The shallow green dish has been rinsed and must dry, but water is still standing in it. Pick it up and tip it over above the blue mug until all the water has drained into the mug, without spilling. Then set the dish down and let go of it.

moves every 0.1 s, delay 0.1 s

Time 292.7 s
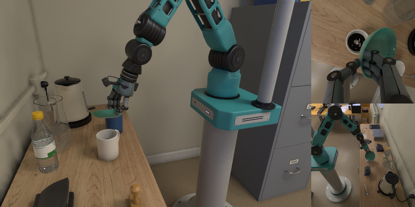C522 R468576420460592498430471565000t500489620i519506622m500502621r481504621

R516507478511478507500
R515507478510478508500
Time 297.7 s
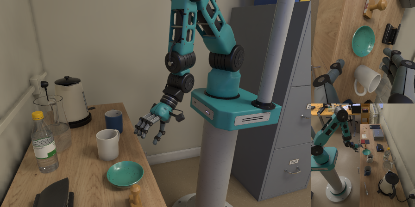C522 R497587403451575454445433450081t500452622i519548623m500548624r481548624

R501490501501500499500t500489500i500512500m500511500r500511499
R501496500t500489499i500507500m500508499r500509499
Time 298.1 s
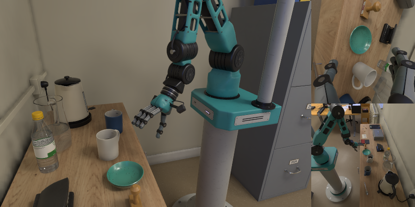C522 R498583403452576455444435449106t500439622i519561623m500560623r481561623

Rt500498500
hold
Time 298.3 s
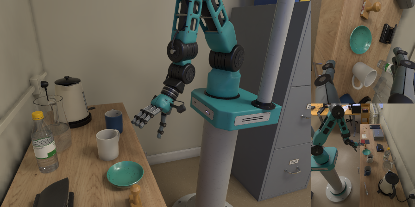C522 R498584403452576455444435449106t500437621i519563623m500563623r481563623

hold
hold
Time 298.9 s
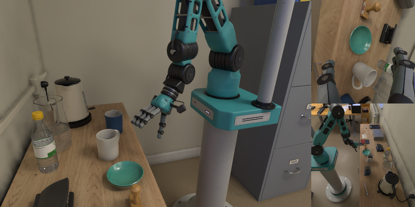C522 R498584403452576455444435449106t500436622i519563623m500563623r481563623

hold
hold
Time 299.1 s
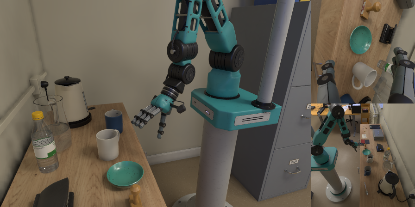C522 R498584403452576455444435449106t500436622i519563623m500563623r481563623

hold
hold
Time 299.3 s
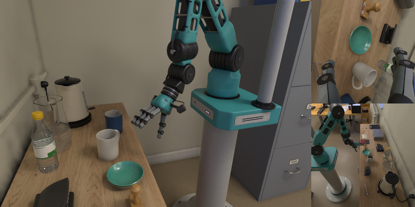C522 R498584403452576455444435449106t500436622i519563623m500563623r481563623

hold
hold
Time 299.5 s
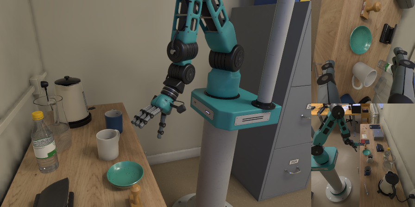C522 R498584403452576455444435449106t500436622i519563623m500563623r481563623

done
